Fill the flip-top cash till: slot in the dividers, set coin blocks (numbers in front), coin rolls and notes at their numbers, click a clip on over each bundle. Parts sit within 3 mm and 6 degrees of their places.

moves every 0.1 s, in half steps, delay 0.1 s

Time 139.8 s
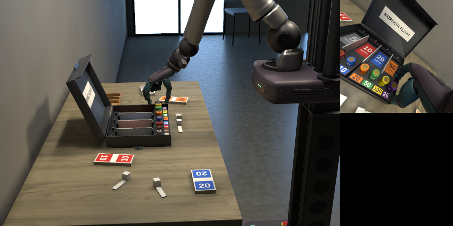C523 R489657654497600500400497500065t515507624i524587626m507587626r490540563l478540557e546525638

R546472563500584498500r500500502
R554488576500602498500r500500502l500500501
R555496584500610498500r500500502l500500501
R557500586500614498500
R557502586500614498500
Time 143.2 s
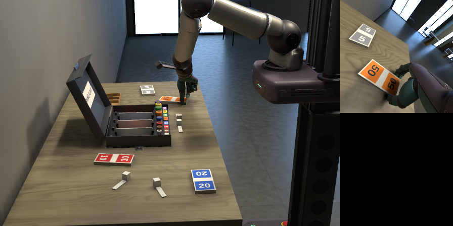C523 R514673693500600499522501598052t515513624i524581625m506580625r490540562l479539556e523560604

Rr500500497l500500498
hold
Rm499484497r500501497l500501498
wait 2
R500476498r499501498l500501499
R493448491500498498500
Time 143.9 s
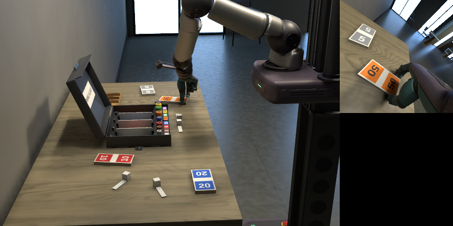C523 R514673693500600499522501598052t515513624i524581625m506580625r490541558l479540552e523560604

R472418471499494492500
R449404446498490486500
R426404422498486480500r500502499l500501499
R410412406497482476500
R400426395497480472500
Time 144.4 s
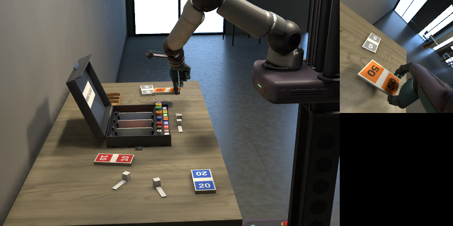C523 R506657684508600499516500599052t515513624i524580625m506580625r490543556l478542551e530553594

R396440388496480470500
R393460384498480468500
R393476384498480470500
R400492393499480472500
R416506408499484476500
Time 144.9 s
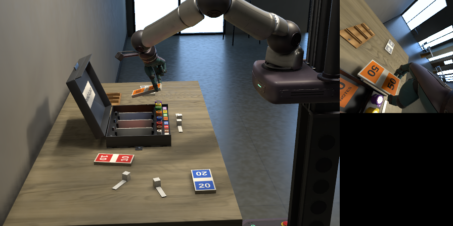C523 R485648661529596500502500600052t515513624i524580625m506580625r490543556l478542551e535556585

R440516435500488482500
R463524458
R483518480500496496500
hold
hold
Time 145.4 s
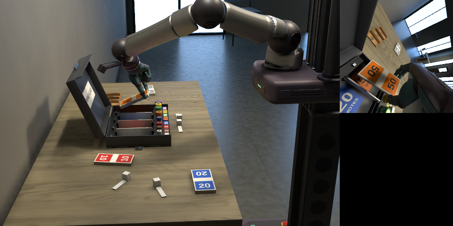C523 R475651650538592502495499600052t515513624i524580625m506580625r490543556l478542551e531564584

R500500500
Rt501530493m500485496
hold
hold
hold
hold
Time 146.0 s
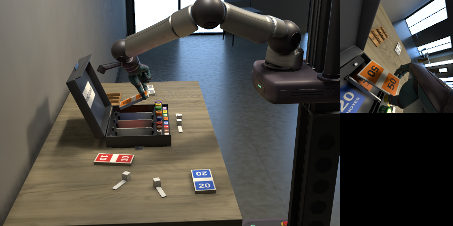C523 R475651650538592502495500600052t514513624i524580625m507580625r490543556l478542551e531564584

Rt501528494i499486498
hold
Rt501526495i499488499m499486497
Rt501525495
Rt501525496m500487497
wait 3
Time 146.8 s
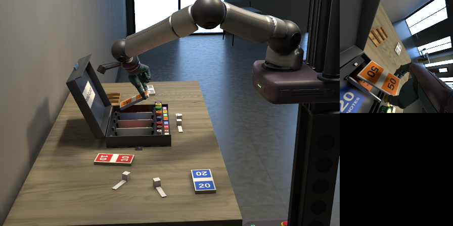C523 R475651650538592502495500600053t514513624i524580626m507580625r490543556l478542551e531564584

Rt502527495
R500498504t503528494i499487498m499486496
Rt503530493m499485496
Ri498486498
hold
hold
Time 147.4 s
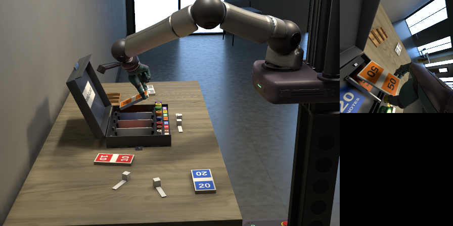C523 R475651650538592502495500600052t514513624i524580626m507580625r490543556l478542551e531564584

R502504504498502496500
R500510504497504494500t502529494i499487498
R500522504t502528495m500486497
R500532504t502526495i499488498
R500540502t502525495m500487497
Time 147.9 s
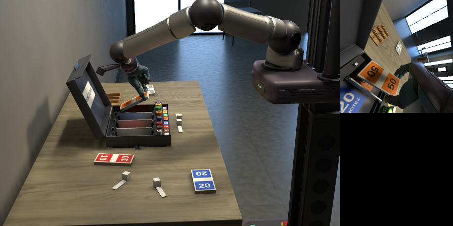C523 R475653650540591501497501600052t514513624i523580625m507580625r490543556l478542551e529566585

R502540502t502524496i499489499m499488498
R502534502
R502526502t502526495m499487497
R500518502i499487498
Rt502528494i499486498m500485496
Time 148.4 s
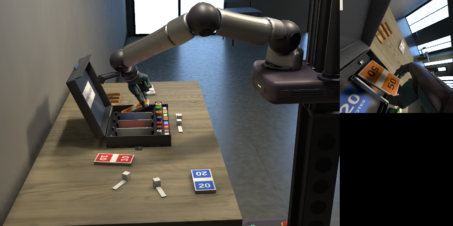C523 R475660650541591501497501600053t515513624i523581626m506580625r490543556l478542551e527570586

R500506504t502530494
Ri499486498
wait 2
Rt501515498i500493499m500492498
Rt500501500i500500501m500500501
Rt500498500i500502500m500502500
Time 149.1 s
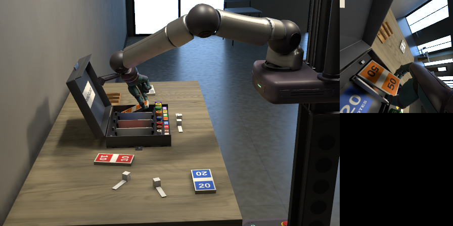C523 R475661650540591501497501600053t515513624i523580625m506580625r490543556l478542551e527571586

Rt500497500i500504500m500504500
Rt500492499i500508499m500508499r500499502l500499501
Rt500494500r500496504l501497503
Rt500497500i500503500m500503500r500499505l500499504
Ri500499500r500499503l501498504
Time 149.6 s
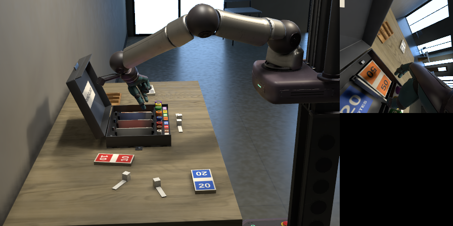C523 R475662650540591501497501600068t515505624i524588625m507588625r490542558l478541552e527571586

R502494502t500502500r500501505l501499506
R502488502
R502484502l500500503
R502482502r500500502
R502484502
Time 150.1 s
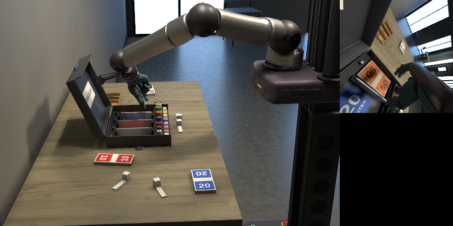C523 R475660650540591501497501600067t515506624i524587625m507588625r490541564l479539559e527570586

Rr500499501
Rr500499501
hold
hold
R498490500499484504500t500505500i500498500m500498500
R496482499497464508500t501513500i500494500m500495499r500500498l501500499
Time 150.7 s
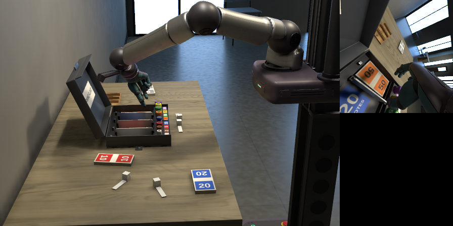C523 R475659650540591501497501600067t515506624i524587625m507588625r490540566l478539559e528569586

R492480497496436517500t500506500i500497500m500497500r500500499l501500500
R492486497493414523500t500497500i501500500m500499500r500500501
R490492497489398526500i500502500r500500501l500500501
R490496499485390526500m500501500
R488498501483392524500
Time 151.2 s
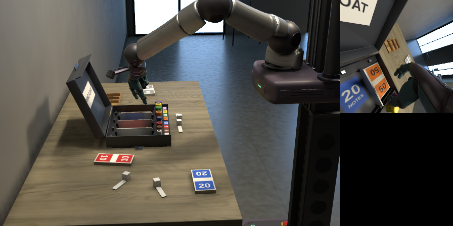C523 R472656650528595512455502589060t515510624i524585625m506585625r490540566l479539559e536557582

R488498501480398521500
R488498501482408516500
R488496499482420514500
R488496499483430512500
R488498501483434510500
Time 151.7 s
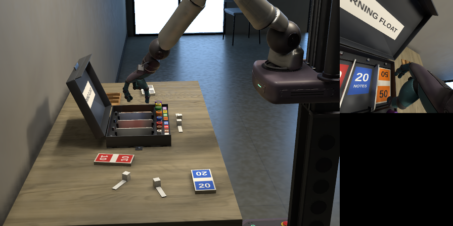C523 R469657650508599511409503541062t515508624i524585625m507585625r490540566l479539560e538535608

R488518503483438508500e505496721
R488542503483442506500e499532718
R490554503486456504500e490550662
R492554503
R496542502494490503500
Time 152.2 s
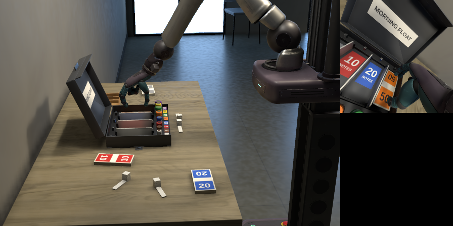C523 R467663650501600502400501500062t515508624i524585625m507585625r490540566l479539560e538535648

R500534500
R502522502
R502514502
R504506498
R505502495
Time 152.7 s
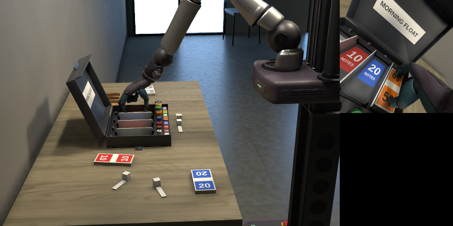C523 R466670650500600500400500495062t515508624i524585625m507585625r490540566l479539560e535540653

R507502493
R509502491
Rm500500501
hold
R504498500
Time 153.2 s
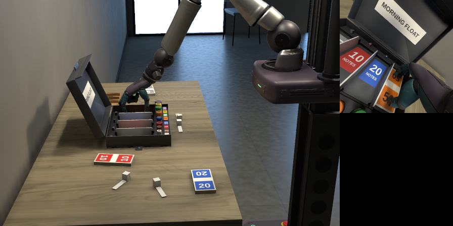C523 R467670649500600500400500495062t514508624i523585625m506585625r490540566l479539560e535540651

R504492500
R504480500
R504468500
R502458504490500499500
R499452508480500498500
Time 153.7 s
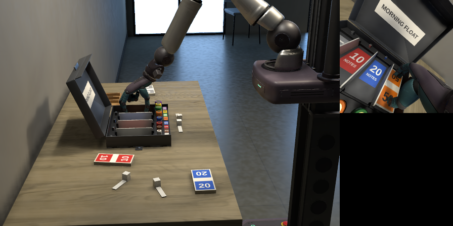C523 R467667649500600500400500495062t515508624i523585625m506585626r490540566l479539560e536538651

R497460512480500498500
R497470510486500500500
hold
hold
hold
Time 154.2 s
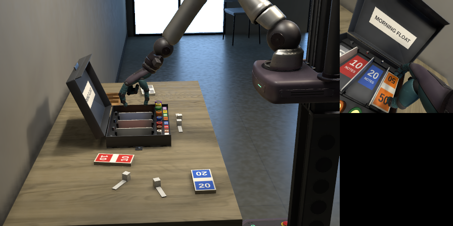C523 R467661650501599490400500495062t515508624i523585625m506585626r490540566l479539560e545538668

R502496500
hold
hold
R503486475t500495500i500505500m500505499
R508478447
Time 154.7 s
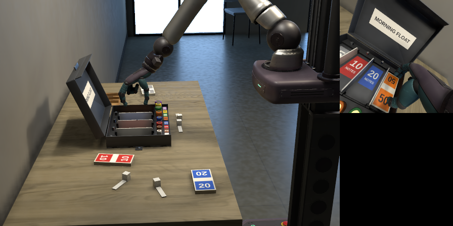C523 R467660650501599490400500495062t515508624i523585625m506585626r490540566l479539560e545538669

R512476402502500502500m500504500
R518484365504500500500
R518488339504500501500
R521492328506498501500
R531494327
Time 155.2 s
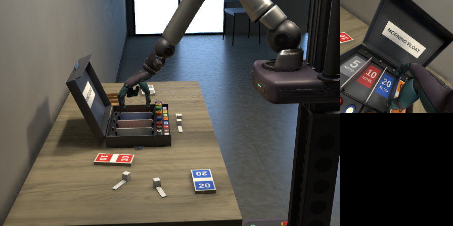C523 R469657630501600491400500495072t515503624i524590625m506590626r490540566l479539560e541531646

R541496328506498501500
R556498330
R568498334504498501500
R581498339504500501500
R594500345504498501500
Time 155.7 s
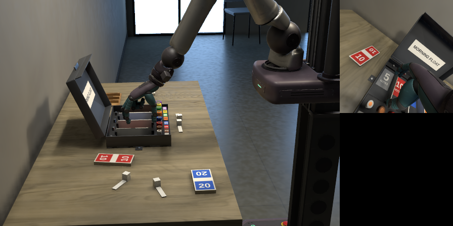C523 R477657596500600494400500494072t515503624i524590625m506590626r490540566l479539560e547528606

R602500350504498500500
R611500357504498500500
R616500363504498500500
R623500366504498501500
R625502368
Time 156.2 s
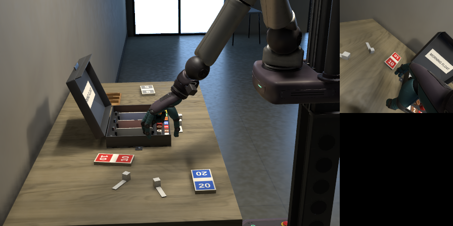C523 R496657567500600497400500494072t515503624i524590625m506590626r490540566l479539560e571532575

R623508370504498501500
R611522384
R591538404
R563548436
R534548466
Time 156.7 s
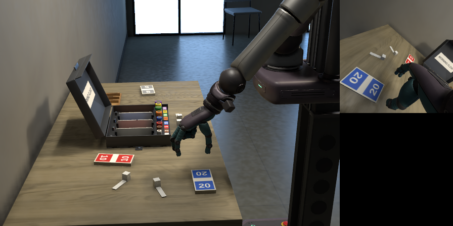C523 R519661542500600500400500493072t515503624i524590625m506590626r490540566l479539560e605543558

R516534486
hold
hold
R500500502
hold
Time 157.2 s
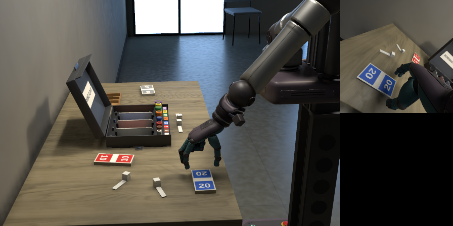C523 R524667537500600500400500493072t515503624i524590625m506590626r490540566l479539560e609550554

hold
hold
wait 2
R500514502
R498526502502500500500
R498534502
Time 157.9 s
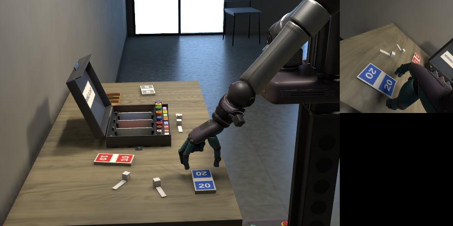C523 R523668537500600500400500493072t515503624i524590625m506590626r490540566l479539560e609550554

R500534502t500507500i500493500m500494500
R502524502t500513500i500488500m500488500
R500514502i500489500m500488500
Rt501508500i500497500m500497499r500500499
Rt501517498i499494499m500495498r500500497l500500498
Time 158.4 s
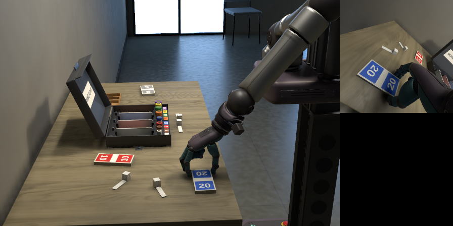C523 R523673537500600501400500493055t515511624i524581625m506581626r490540566l479539560e607555552

Rt502528495i499489499m500491497l501500497
Rt502528495i499487499m500489498r500500497
R500500502t503530494i499484498m499486497r500500497l501501497
Rr500500497
Rr500500497l500500498
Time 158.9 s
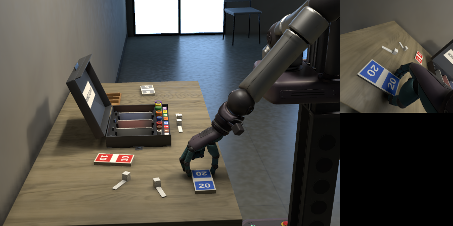C523 R523673537500600501400500493052t515514624i523581625m506581625r490540562l479540556e607555552

Rr500500497l500500498
hold
Rr500501498l500501498
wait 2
R497470510500504500500r500501498l500501499
R489442524502510500500
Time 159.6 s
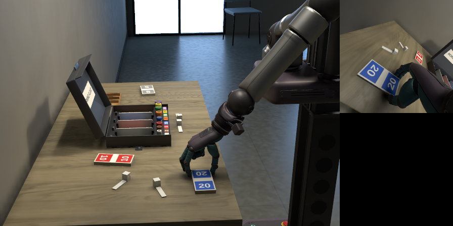C523 R523673537500600501400500493052t515513624i523581625m506581625r490541558l478541552e607555552

R467420560504526500500
R446418599508540499500r499502499l500501499e500470516
R428430634512554499500e482486504
R418442651514562498500e463502494
R415450658514566498500e442516489
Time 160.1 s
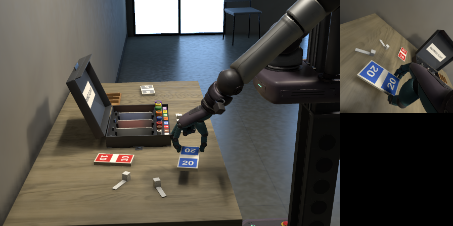C523 R514659553501600505401501516052t515513624i523581625m506581625r490543556l478542551e608549555

R413456662514568496500e428524485
R413460664513572494500
R414464666513574492500
R416470670515578490500
R416474672515582488500
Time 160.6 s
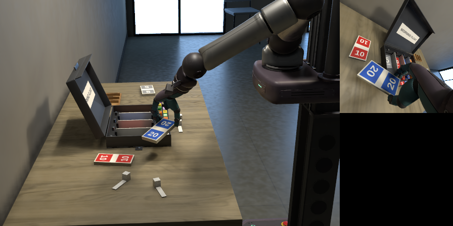C523 R497651586510599512421500561052t515514624i523581625m506581625r490543556l478542551e592553553

R421482675512588484500
R425490675510594483500
R432498668508590483500
R442506650506582483500e328572580
R460516614504562487500
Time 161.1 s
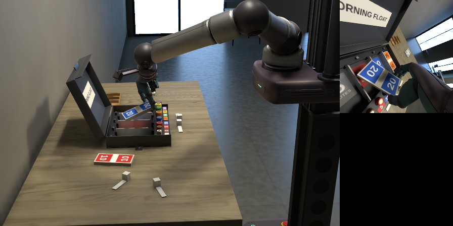C523 R481649620527596508471500596052t515514624i523581625m506581625r490543556l478542551e558564558

R475522576503542492500
R489518540501522496500
hold
hold
hold
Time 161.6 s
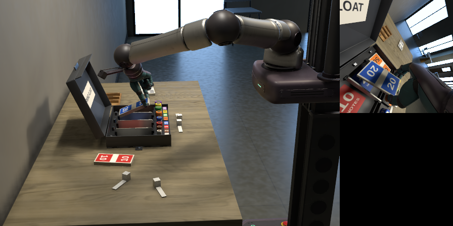C523 R477652632534594502495500600052t515514624i523581625m506581625r490543556l478542551e540573568

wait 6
Rt501530494m500487498
hold
hold
R502504502498500500500
R502510500496502500500
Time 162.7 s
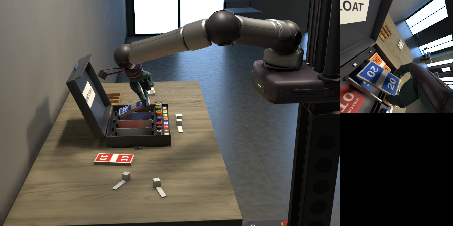C523 R477652632534594502495500600052t514514624i523581625m506581625r490543556l478542551e540573568

R502522502
R502532502496500500500t504529493
R502538502498500500500
R502538502
R500534502
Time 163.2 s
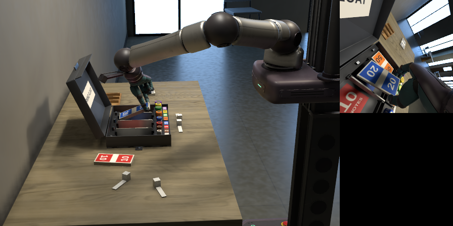C523 R477658632534594500495502600052t515514624i524581625m506581625r490543556l478542551e539576569

R500528502
R500518502
R500510502t502528494
hold
Rt502527495i499485498m500488498
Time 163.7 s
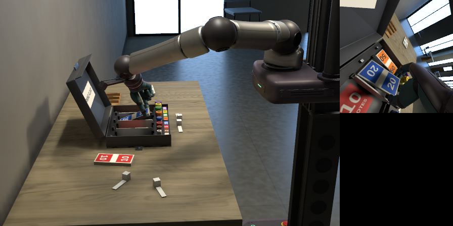C523 R477662632534594500495502600052t515514624i524581625m506581625r490543556l478542551e538578569

Rt502526495i499486498
Rt502525495
Rm499489498
hold
R502500502t501513498i499493499m500494499
Rt500499500i500499500m501500500
Rt500498500i500502500m500502500
Rt500497500i500504500m500504500
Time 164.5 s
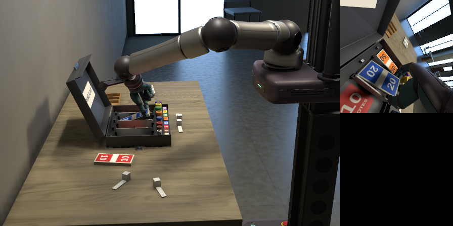C523 R477663632534594500495502600055t515511624i523581625m507582625r490543556l478542551e538578569

Rt500493500i500509500m500508500r500499502l500499501
Ri500509500m500506500r501496504l501497503
Rt500496500i500503500m500502500r500499505l501498506
Rt501500500i500499500r500499503l501499504
R502494502i500497500r500501505l500500502
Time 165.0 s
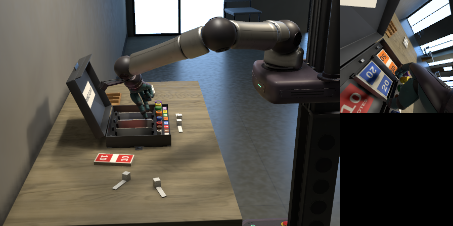C523 R477663632534594500495502600069t514505624i523590625m507588625r490541560l478540555e538578569

R502488502l500500502
R502482502t500501500
R502482502r500500502
R502484502l500500502
Rr500499501
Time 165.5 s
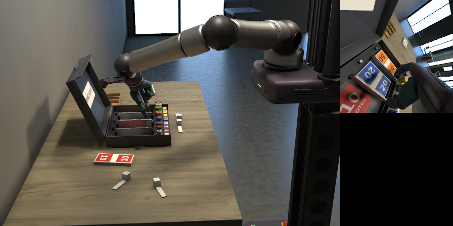C523 R477660632534594500495502600067t515506624i523587625m507588625r490541565l478540558e538577569

Rr500499501
Rl501500501
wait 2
R500486480500502502500t500497500i500503500m500503500
R496476450499504506500
R490472404500506514500e536494467
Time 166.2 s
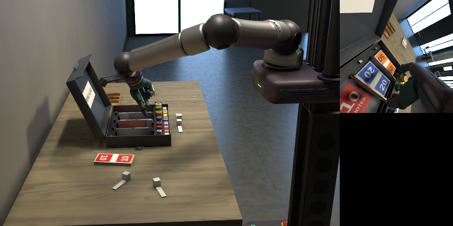C523 R477659630533594500496502600069t515505624i523589625m507589625r490540566l479540560e538576569

R486480369500508518500e545506458
R483490343501510522500e551516453
R481496331501510524500e545520458
R483500327501510524500e540526463
R482502323501512524500e531530472
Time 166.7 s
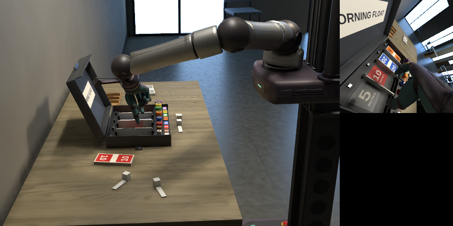C523 R472656602520598499502501600072t515503624i523590625m507590625r490540566l479540560e547577561

R482506323501512524500e520538479
R483514327501512524500e506550487
R485528347500510520500
R489544374500508516500
R494552416499506512500
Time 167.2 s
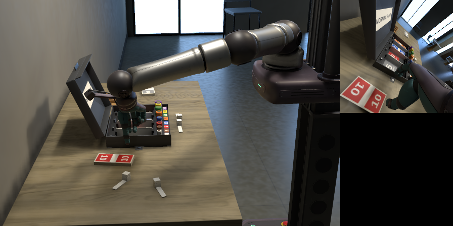C523 R468659568504600500509500600072t515503624i523590625m507590625r490540566l479540560e551585557

R499550456
R500534482
hold
hold
hold
